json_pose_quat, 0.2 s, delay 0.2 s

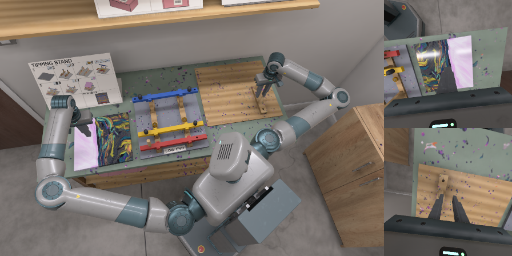R 314 -534 121, 0 1 -100, 46 89 1, 28. L 659 335 184, 0 0 -100, 46 89 0, 0. Base. Camera -43 283 1228, 35 -30 -89, -63 -77 1
{"right": {"position": [0.314, -0.534, 0.121], "rotation": [0.002, -0.236, -0.972, -0.005], "gripper": 0.028}, "left": {"position": [0.659, 0.335, 0.184], "rotation": [0.000, -0.235, -0.972, 0.001], "gripper": 0.000}, "base": [0.000, 0.000, 0.000]}

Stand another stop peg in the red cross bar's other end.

{"right": {"position": [0.306, -0.564, 0.112], "rotation": [0.000, -0.236, -0.972, -0.002]}}
